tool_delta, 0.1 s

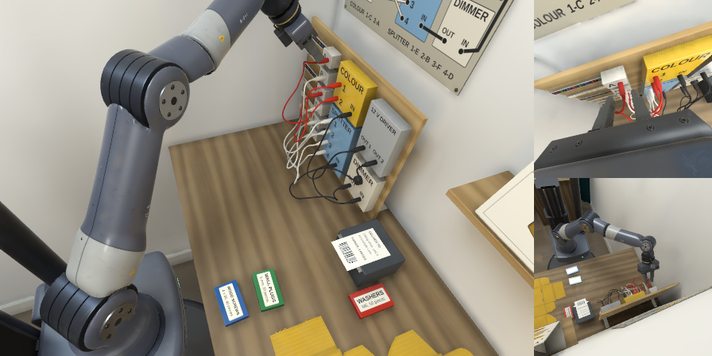R 126 367 723, 60 77 22, 34 0 -94, 32. Base. Camera 719, 2 76 65, 100 -2 0

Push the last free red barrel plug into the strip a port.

R473499472500500500500 B500500500
